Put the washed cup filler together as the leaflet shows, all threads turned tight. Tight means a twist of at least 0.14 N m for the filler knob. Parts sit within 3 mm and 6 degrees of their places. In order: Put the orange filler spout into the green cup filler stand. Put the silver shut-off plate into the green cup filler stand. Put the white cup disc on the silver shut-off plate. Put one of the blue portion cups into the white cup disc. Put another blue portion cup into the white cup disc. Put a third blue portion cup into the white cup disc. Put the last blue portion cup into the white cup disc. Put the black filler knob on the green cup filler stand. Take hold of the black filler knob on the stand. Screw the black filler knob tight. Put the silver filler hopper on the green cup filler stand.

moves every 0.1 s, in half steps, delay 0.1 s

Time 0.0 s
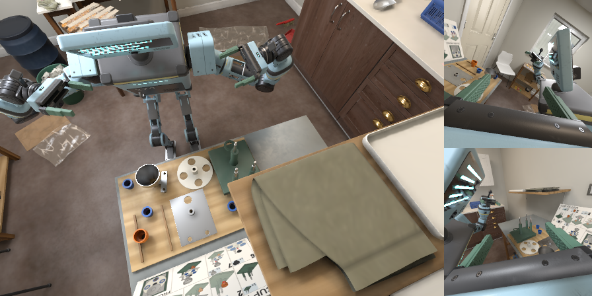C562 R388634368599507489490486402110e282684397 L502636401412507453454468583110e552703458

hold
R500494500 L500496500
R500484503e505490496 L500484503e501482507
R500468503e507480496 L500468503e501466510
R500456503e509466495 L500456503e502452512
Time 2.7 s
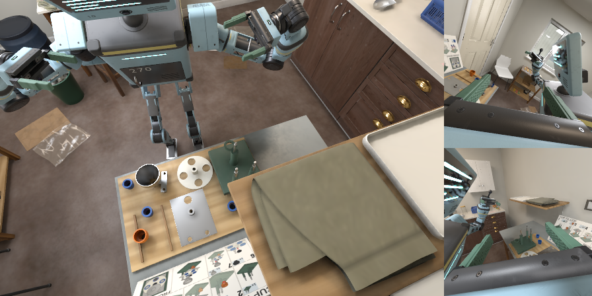C562 R393605367599507489490486402110e292660394 L508608401412507453454468583110e559672463

B507528500
B508532500
B509534500
B509536500
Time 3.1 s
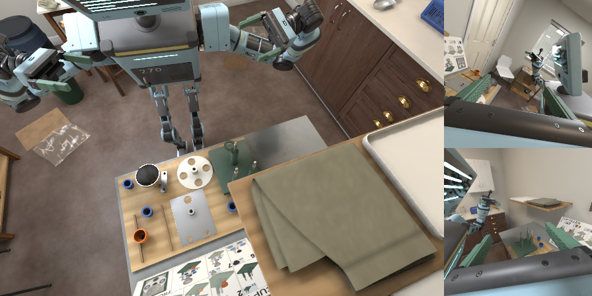C562 R405605366599507489490486402110e305660393 L520608400412507453454468583110e571672462

B510537500
B510538500
B510538501
B509538501
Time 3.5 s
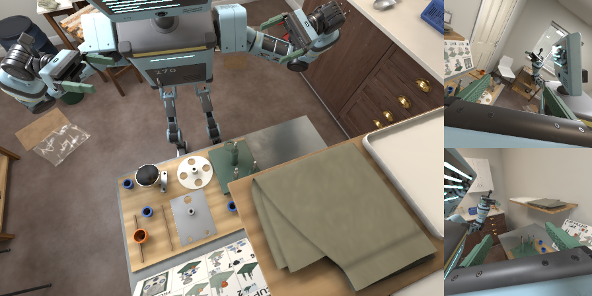C562 R422605365599507489490486402110e321660392 L537608399412507453454468583110e587672461

B509537500
B509535500
B509533500
B508531500
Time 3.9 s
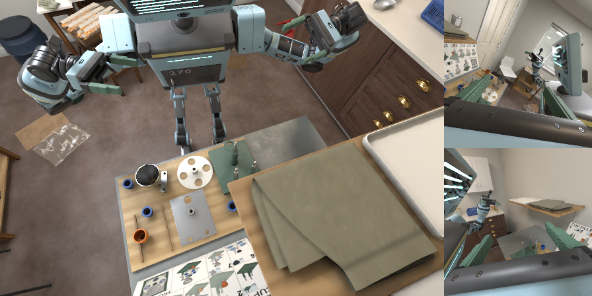C562 R439605364599507489490486402110e338660390 L553608398412507453454468583110e604672460

B507528500
B506525500
B506521500
B505517500
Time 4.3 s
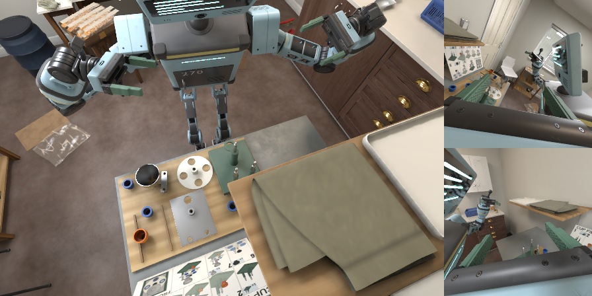C562 R451605363599507489490486402110e350660389 L566608396412507453454468583110e616672459

B503512500
B502508500
hold
hold
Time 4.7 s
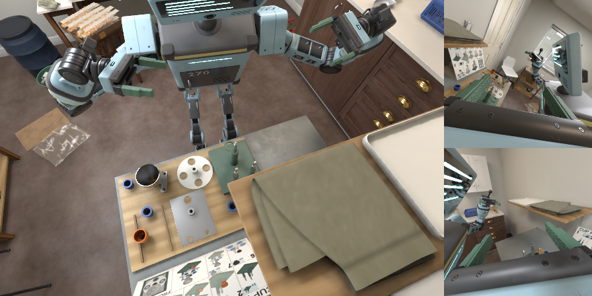C562 R457605362599507489490486402110e356660389 L572608396412507453454468583110e622672458

hold
hold
hold
hold
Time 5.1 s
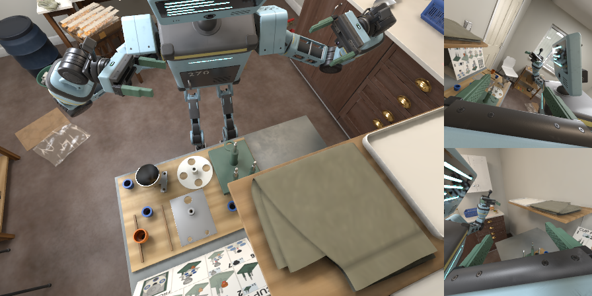C562 R457605362599507489490486402110e356660389 L572608396412507453454468583110e622672458

hold
hold
R495512488500500500462
R490526472501502502500
